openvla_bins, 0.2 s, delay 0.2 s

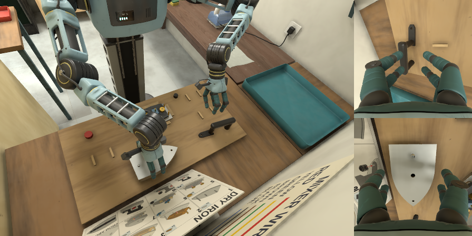R -96 145 638, -12 54 84, -49 -76 42, 112, tips 19 -64 131, 19 64 131, -19 64 131, -19 -64 131. L 158 -46 742, 5 84 54, -38 -49 78, 38, tips 19 27 131, 19 -27 131, -19 -27 131, -19 27 131. Base. Camera 1507, 13 -54 -83

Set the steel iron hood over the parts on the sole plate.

126 133 137 126 127 128 254 128 128 128 128 128 128 128 128 128 128 128 128 128 128 128 128 128 128 86 128 128 128 128 128 128 128 128 128 128 128 128 128 128 128
